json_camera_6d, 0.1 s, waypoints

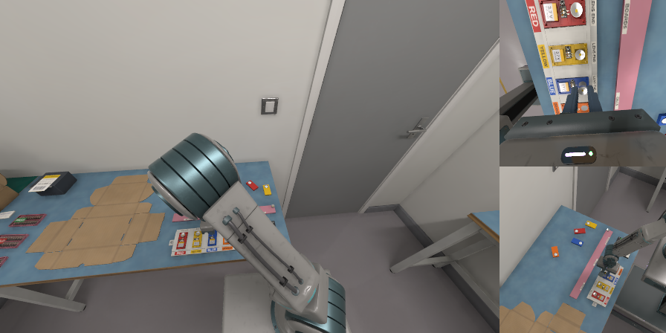R -163 270 718, 0 73 68, -11 -68 73, 17. Base. Camera 734, 0 -73 -68
{"arm": {"position": [-0.163, 0.270, 0.718], "rotation": [-0.994, 0.073, -0.085, -0.112, -0.676, 0.728], "gripper": 0.017}, "base": [0.000, 0.000, 0.000]}

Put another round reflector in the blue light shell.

{"arm": {"position": [-0.164, 0.277, 0.724], "rotation": [-0.993, 0.074, -0.088, -0.115, -0.674, 0.730], "gripper": 0.015}, "base": [0.000, 0.000, 0.000]}
